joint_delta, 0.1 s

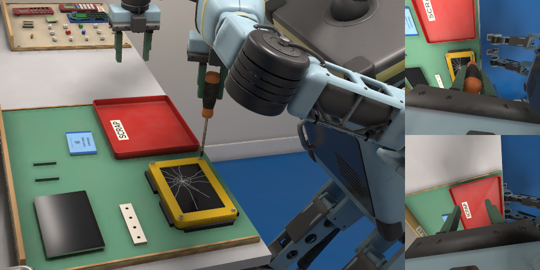R joints 105 72 -61 118 -85 108 -44, 418 -374 165, -2 -1 -100, -100 0 2, 56. L joints 134 -5 -84 100 107 -92 -2, 324 -109 200, -1 1 -100, -95 30 1, 29. Torso joints 387. Base. Camera 758 813 708, -36 -78 -52, -93 35 13

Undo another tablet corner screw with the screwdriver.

R501500501500501500500500 L476498522505477477211471 B500500500
